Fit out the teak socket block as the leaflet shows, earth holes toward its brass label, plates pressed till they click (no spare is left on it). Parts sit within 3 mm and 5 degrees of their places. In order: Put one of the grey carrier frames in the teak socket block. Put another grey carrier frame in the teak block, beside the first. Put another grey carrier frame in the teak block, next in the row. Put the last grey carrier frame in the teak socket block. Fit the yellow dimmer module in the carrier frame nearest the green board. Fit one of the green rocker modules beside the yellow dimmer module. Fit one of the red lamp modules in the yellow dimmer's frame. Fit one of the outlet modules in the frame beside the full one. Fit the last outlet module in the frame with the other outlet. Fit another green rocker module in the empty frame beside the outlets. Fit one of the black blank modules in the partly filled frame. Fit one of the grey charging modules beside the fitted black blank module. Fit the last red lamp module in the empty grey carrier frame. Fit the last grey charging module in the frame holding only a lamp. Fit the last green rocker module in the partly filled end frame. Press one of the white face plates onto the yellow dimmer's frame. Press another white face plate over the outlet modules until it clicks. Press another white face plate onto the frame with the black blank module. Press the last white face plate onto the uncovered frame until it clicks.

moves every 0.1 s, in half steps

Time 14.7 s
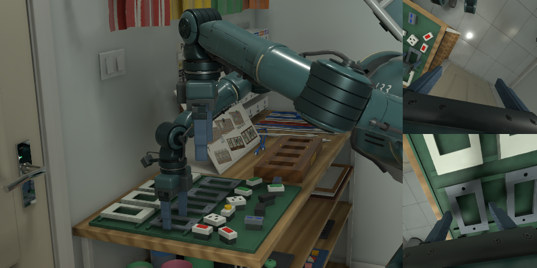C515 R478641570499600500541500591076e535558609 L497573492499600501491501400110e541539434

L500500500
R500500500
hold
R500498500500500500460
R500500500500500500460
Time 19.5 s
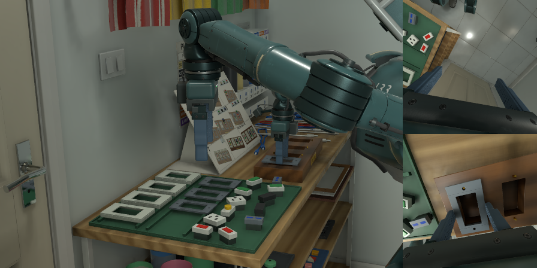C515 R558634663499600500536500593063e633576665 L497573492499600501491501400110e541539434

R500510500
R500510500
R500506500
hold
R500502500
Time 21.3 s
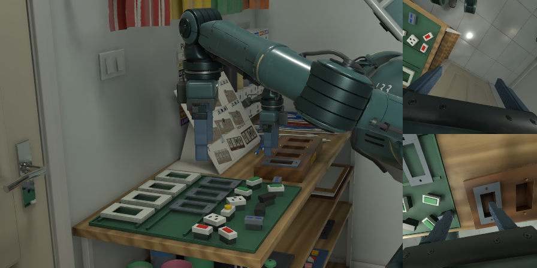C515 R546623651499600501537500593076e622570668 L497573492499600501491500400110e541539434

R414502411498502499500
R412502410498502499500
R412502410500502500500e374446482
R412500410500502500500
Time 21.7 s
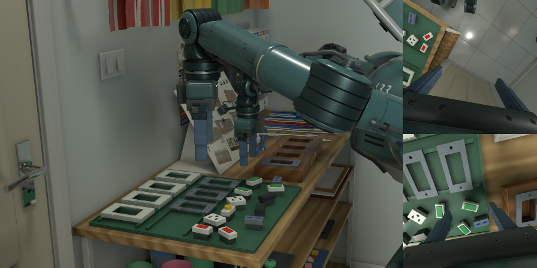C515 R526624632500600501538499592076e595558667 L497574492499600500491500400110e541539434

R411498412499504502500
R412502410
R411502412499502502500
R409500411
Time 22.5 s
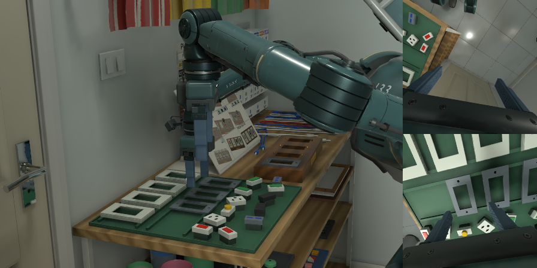C515 R491626596500600500541500591076e552552640 L497573492499600501491500400110e541539434

R473540475
R489540492
R496530499
R499516502
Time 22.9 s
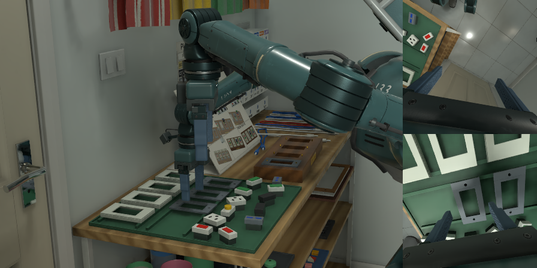C515 R489633594500600500541500591076e548556636 L497573492499600501491500400110e541539434

R500508500500502500500
hold
hold
hold
R500510503
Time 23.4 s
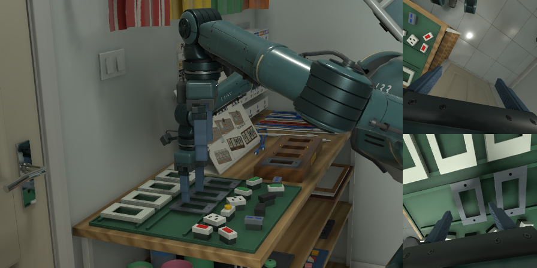C515 R489634594500600500541500591076e547557635 L497573492499600501491501400110e541539434

R500520503
R500528503
R499530502
R499524502
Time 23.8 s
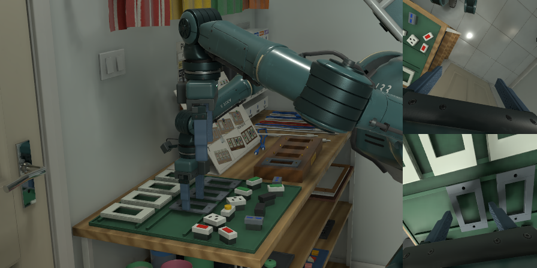C515 R489640595500600500541500591076e547560635 L497573492499600501491501400110e541539434

R500514500
R500506500
hold
hold
hold
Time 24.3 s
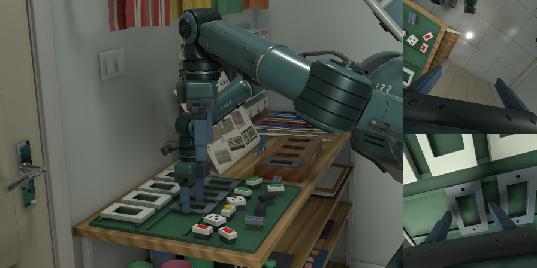C515 R489641595500600500541500591076e547561635 L497573492499600501491501400110e541539434

R500500500500498500460
R500500500500498500460
R500500500500500500460
R500500500500500500460
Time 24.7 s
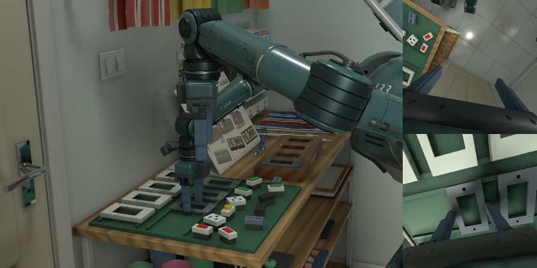C515 R489641595500600500541500591063e547561635 L497573492499600501491501400110e541539434

R500500500500500500490
R500500500500500500490
R500492500500500500490
R500476500
R504452505
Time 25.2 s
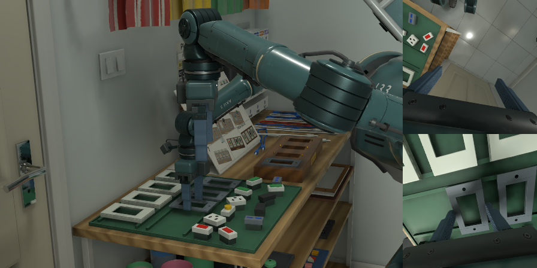C515 R489640595500600500541500591063e547560635 L497573492499600501491501400110e541539434

R510430513
R531436535
R557462567e561474565
R575488590e580484577
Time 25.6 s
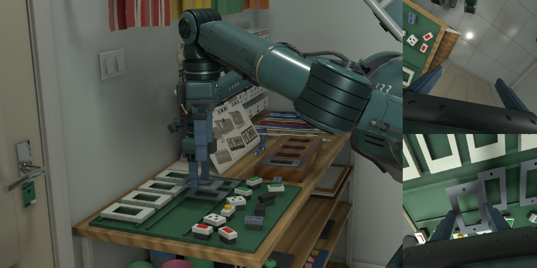C515 R494627600499600500540500591063e556553645 L497573492499600501491501400110e541539434

R580496594501498498500
R580500594
R581500595
R581500595498498499500
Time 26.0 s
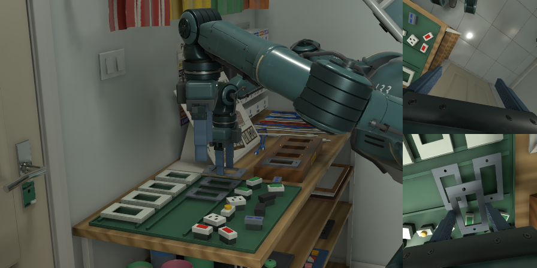C515 R514627624499600500540500592063e577554660 L497573492499600501491501400110e541539434

R580500594
R580502597501498498500
R580500597
R579500596500498500500
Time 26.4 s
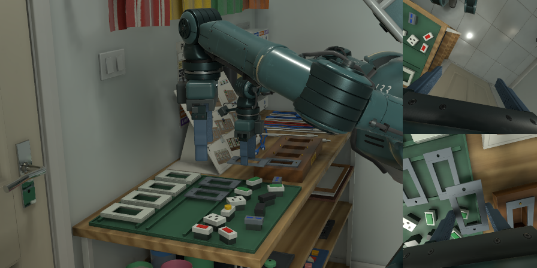C515 R532627645500600500539500592063e603562668 L497573492499600501491501400110e541539434

R577500594500498500500
R579500596503498500500
R579498598e592544486
R577500597501498498500e578540483
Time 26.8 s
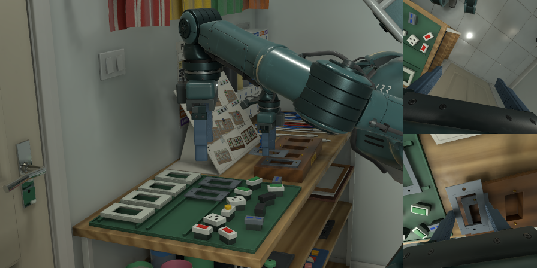C515 R550627666499600500537500593063e625572667 L497573492499600501491501400110e541539434

R574500592e564534480
R565506580e550524483
R547516557e535516486
R530522537
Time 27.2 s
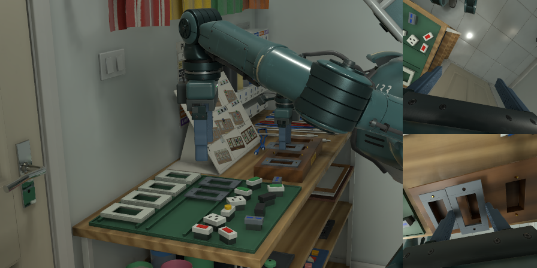C515 R564628682500600499537501593063e637578663 L497573492499600501491501400110e541539434

R512520517
R504514505
R500506500
hold
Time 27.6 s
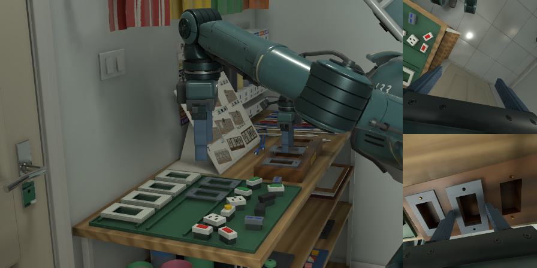C515 R566632685500600500537500593063e638578663 L497573492499600501491501400110e541539434

hold
hold
R500502500
R500506500500498500500
R501508498
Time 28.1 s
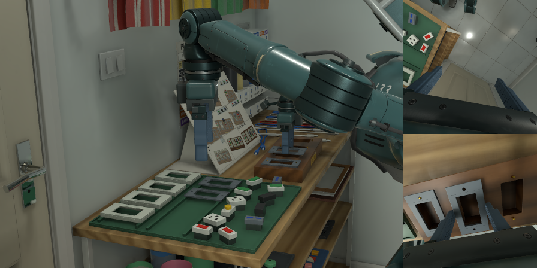C515 R566632684500600500536500593063e638578663 L497573492499600501491501400110e541539434

R500508497
R500508500
R500508500
R500508500
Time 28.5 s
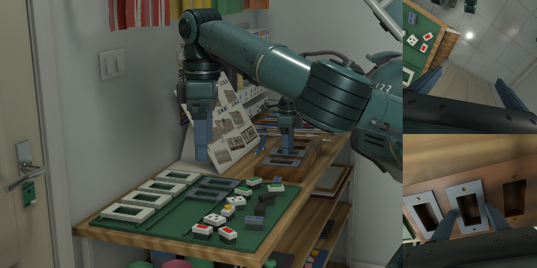C515 R566634684500600500536500593063e638578663 L497573492499600501491501400110e541539434

R500508500
R500506500
R500504500
hold
hold
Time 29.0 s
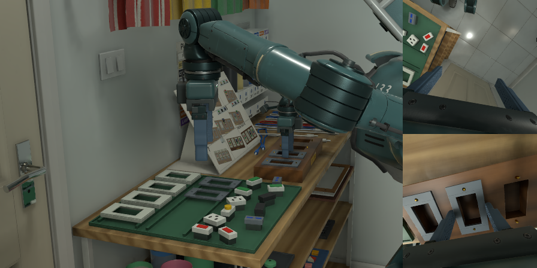C515 R566635684500600500536500593063e638578663 L497573492499600501491501400110e541539434

R500500500500500500513
hold
hold
hold
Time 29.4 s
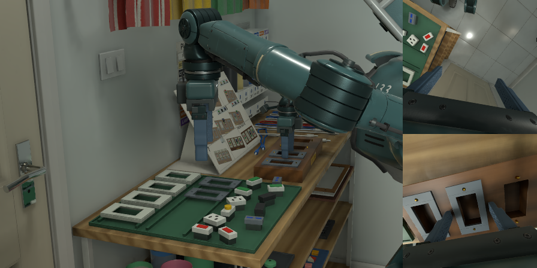C515 R566635684500600500536500593076e638578663 L497573492499600501491501400110e541539434

R500492500
R500476500
R493458492
R481442481e486500505
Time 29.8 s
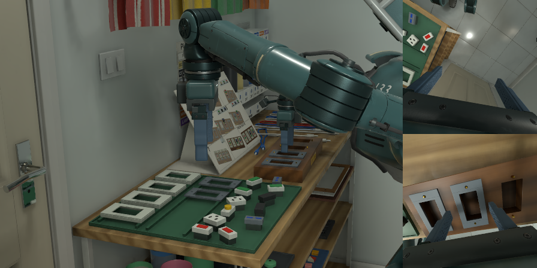C515 R565629683500600500536500593076e637577663 L497573492499600501491501400110e541539434

R458450459500502500500e469492512
R433476433e449478519
R419496415
R415500410500502500500
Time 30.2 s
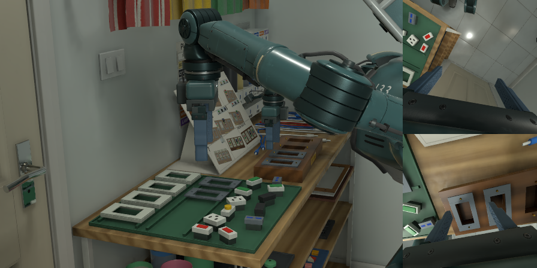C515 R550623668500600500537500593076e627573667 L497573492499600501491500400110e541539434

R415500410
R413502408498502499500
R413502408
R414500411499502502500e392450487
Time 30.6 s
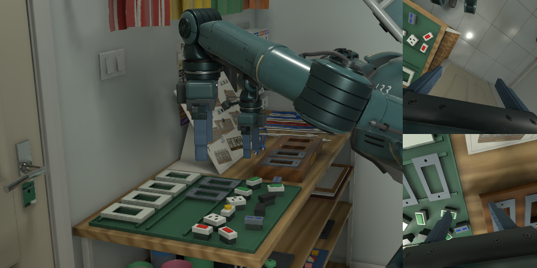C515 R530624648501600500538500593076e605563668 L497573492499600501491500400110e541539434

R412500410499504502500e389454478
R413498413e389464468
R414502411e388474457
R413500413500502503500e394480449
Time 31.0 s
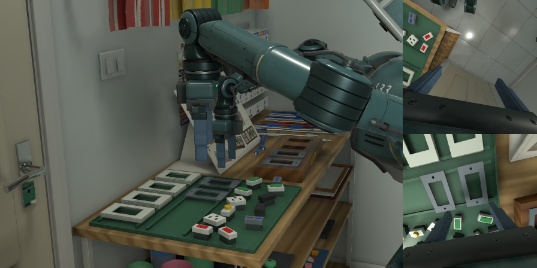C515 R511624629501600500540500592076e580554661 L497574492499600500491500400110e541539434

R423504423e411488449
R441516439e432494454
R458528459e451506466
R477538478
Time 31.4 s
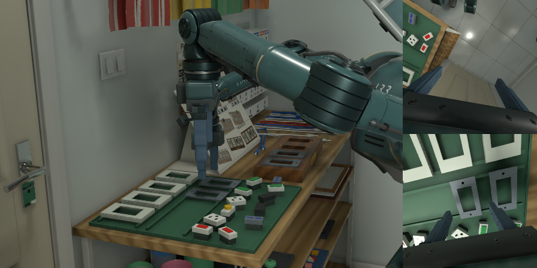C515 R499628616500600500540500592076e563553651 L497573492499600501491501400110e541539434

R490540490
R497530498500502500500
R499516502
hold
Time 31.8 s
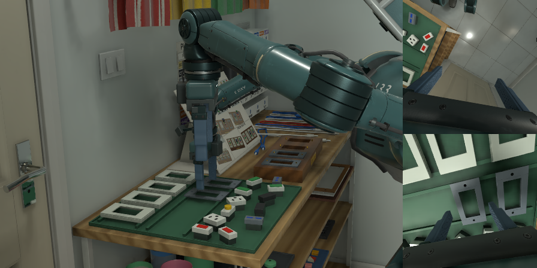C515 R498634616500600500541500591076e561556650 L497573492499600501491501400110e541539434

hold
R500500500
hold
R500506500
R500516500
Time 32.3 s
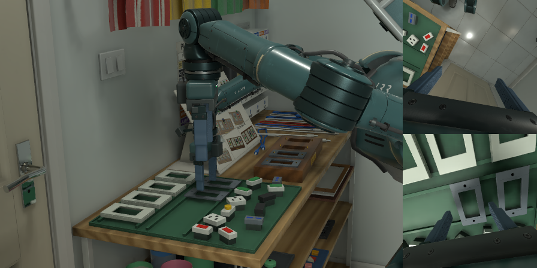C515 R498635616500600500541500591076e561556650 L497573492499600501491501400110e541539434

R500524500
R500530500
R500528500
R499520502
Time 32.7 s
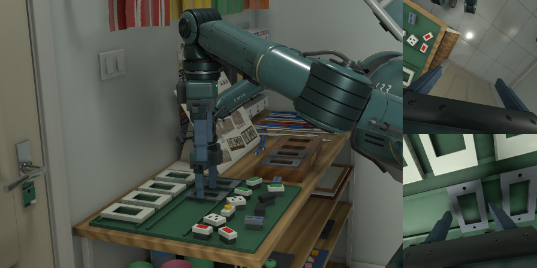C515 R498640616500600500541500591076e560559649 L497573492499600501491501400110e541539434

R499510502
R500504500
hold
hold
hold
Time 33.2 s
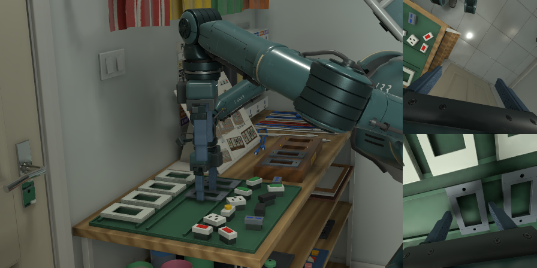C515 R498641616500600500541500591076e559560649 L497573492499600501491501400110e541539434

R500500500499500502460
R500500500499500502460
R500498500500500500460
R500500500500500500460
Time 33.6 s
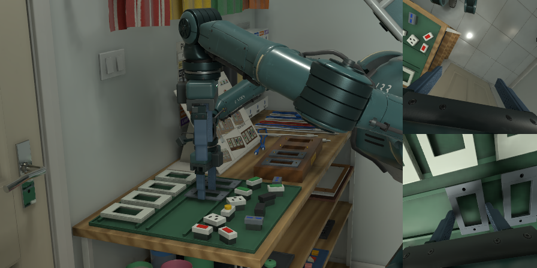C515 R498641616500600500541500591063e560560649 L497573492499600501491501400110e541539434

R500500500500500500490
R500500500500500500490
R500490500500500500490
R500476500
R504454505
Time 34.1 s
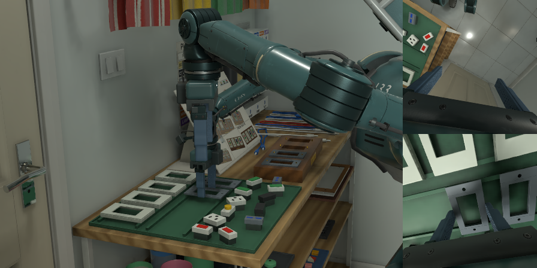C515 R498639616499600500541500591063e560559650 L497573492499600501491501400110e541539434

R510432513
R528436536
R557462567501498498500
R575488590e590502554
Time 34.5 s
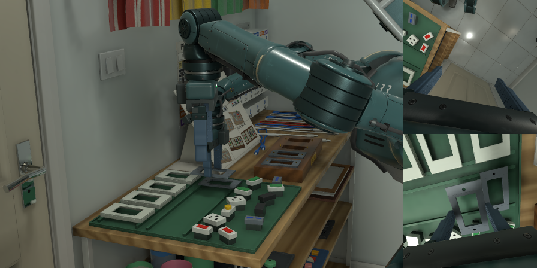C515 R505627624499600500541500591063e571555657 L497574492499600501491501400110e541539434

R579498596498498499500e603508552
R580498594
R581500595501498498500
R579500596
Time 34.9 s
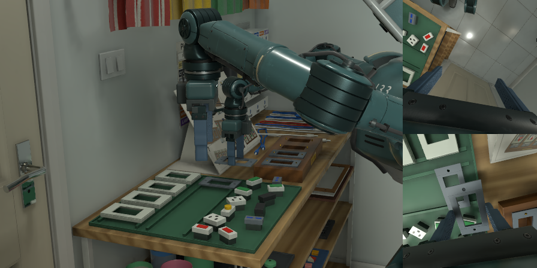C515 R523627645499600500539500592063e594559667 L497573492499600501491501400110e541539434

R579500596500498500500
R579500596500498500500
R579500596
R577498597503498500500
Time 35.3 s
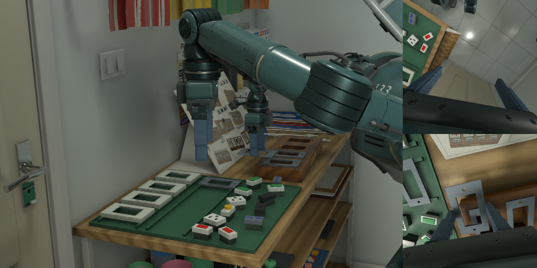C515 R539627664499600499538501592063e616567668 L497573492499600501491501400110e541539434

R577500597
R577500597e562532486
R577500597500498500500e554532485
R577500594e542522487
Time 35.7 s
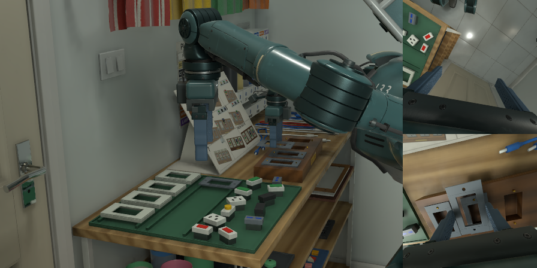C515 R556627685499600500537501593063e631575665 L497573492499600501491501400110e541539434

R574500592501498498500e534512488
R563506579e522510491
R549516559e515508494
R528522536503500500500
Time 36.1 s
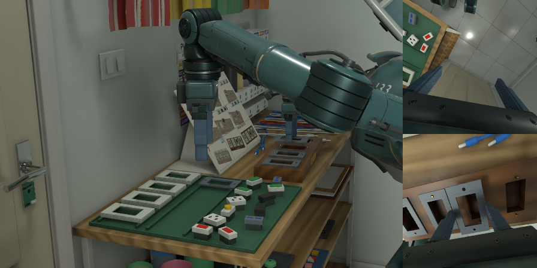C515 R573629704500600499536501593063e636577663 L497573492499600501491501400110e541539434

R511520516
R502514504
hold
hold
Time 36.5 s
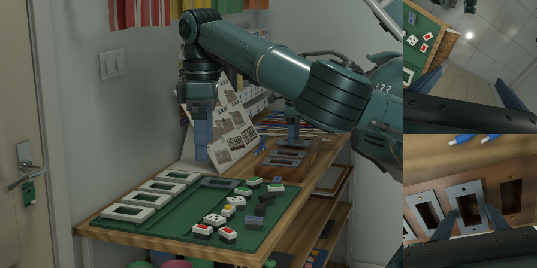C515 R574632706500600500536500593063e637577663 L497573492499600501491501400110e541539434

hold
R498502499
R500506497498500499500
R501508498
R501508498
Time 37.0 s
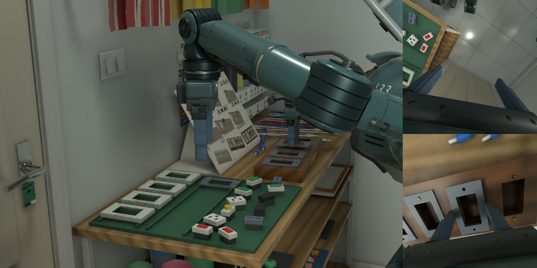C515 R574633705500600499536501593063e636577663 L497573492499600501491501400110e541539434

R501508498
R500508500
R500508500
R500508500
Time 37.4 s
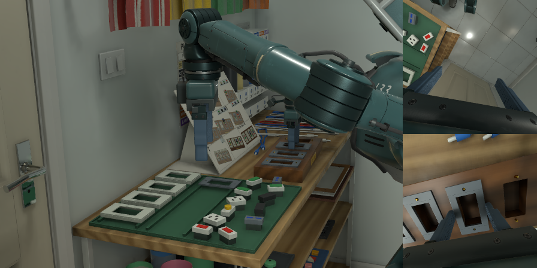C515 R574635705500600499536500593063e636577663 L497573492499600501491501400110e541539434

R500506500
hold
hold
R500500500500500500513
hold
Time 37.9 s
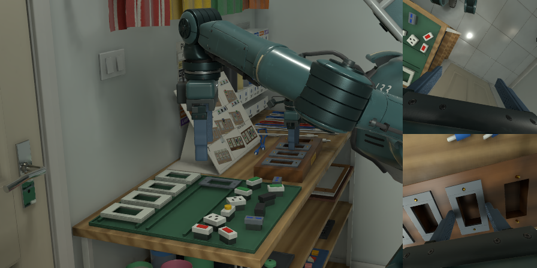C515 R574636705500600499536500593063e636577663 L497573492499600501491501400110e541539434

hold
hold
R500498500
R500484500
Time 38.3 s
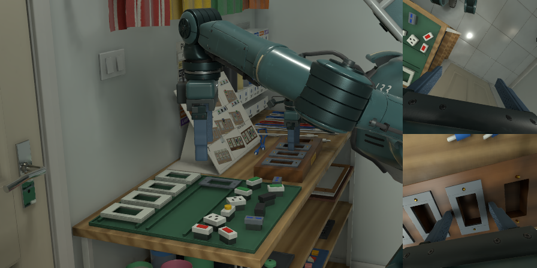C515 R574635705500600499536501593076e636577663 L497573492499600501491501400110e541539434

R498468499
R488450489e493502502
R475440474
R448460446500502500500
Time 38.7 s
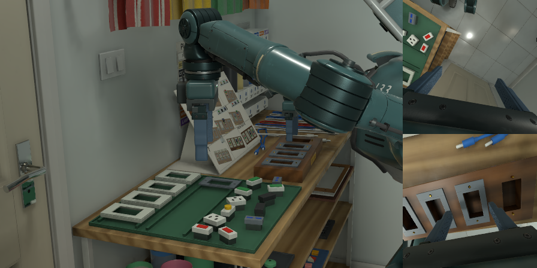C515 R572625703500600500536500593076e635577664 L497573492499600501491500400110e541539434

R426486422
R415500412498502499500
R415502410
R415502410
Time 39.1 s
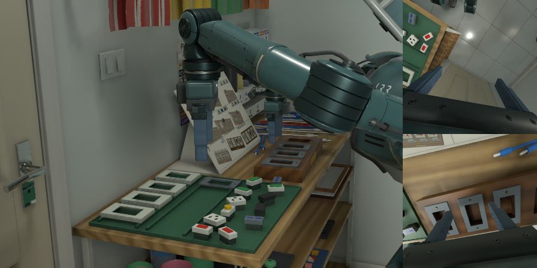C515 R554624685500600500538500593076e626572667 L497573492499600501491500400110e541539434

R415500410499502502500
R415500410
R417502411500502500500
R415502412500502500500e408460494
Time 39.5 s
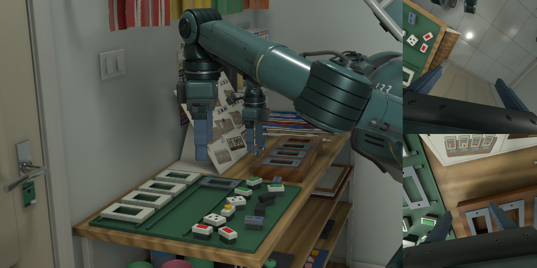C515 R535624665500600500539500592076e609564669 L497573492499600501491500400110e541539434

R415500412
R416498415499502502500
R422502417
R432510430499502502500
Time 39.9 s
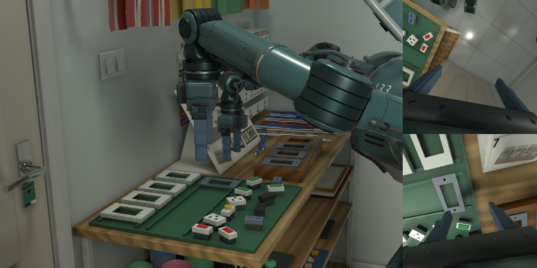C515 R516624646500600500540500592076e588557665 L497573492499600500491500400110e541539434

R449522447
R470536470
R485542486
R494534495
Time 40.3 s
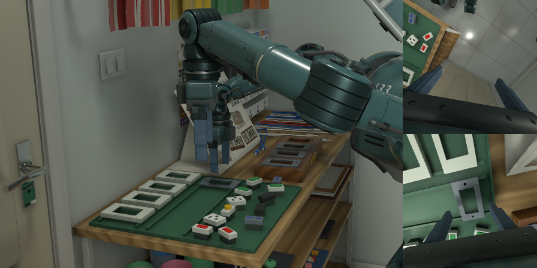C515 R508631639500600500540500591076e578557661 L497573492499600501491500400110e541539434

R498522499
R500512500
Re497494498
hold
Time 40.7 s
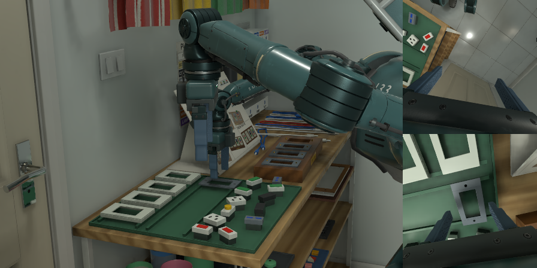C515 R508634638500600500540500591076e577558660 L497573492499600501491501400110e541539434

hold
R502510501
R503520502501502498500
R502528501
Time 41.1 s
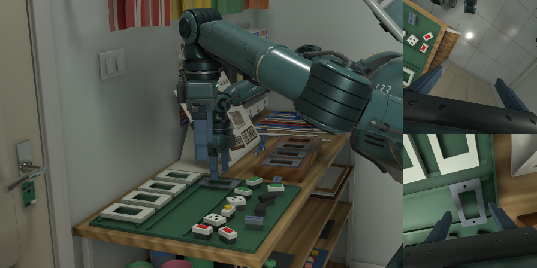C515 R508636639500600500541500591076e576558660 L497573492499600501491501400110e541539434

R500530500
R500522500
R502514501
hold
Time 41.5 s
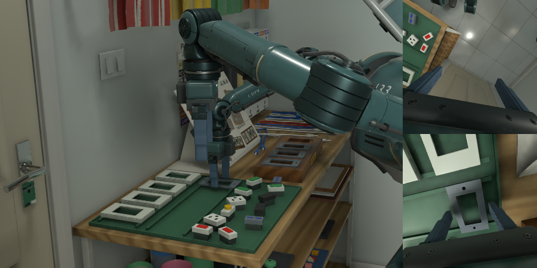C515 R508641638500600500541500591076e575560660 L497573492499600501491501400110e541539434

hold
hold
R500500500500500500460
R500500500500500500460
R500500500500500500460
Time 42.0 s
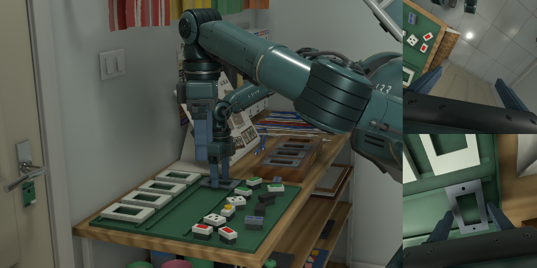C515 R508641639500600500541500591066e575560660 L497573492499600501491501400110e541539434

R500500500500500500460
R500500500500500500490
R500500500500500500490
R500492500500500500490
R500476500
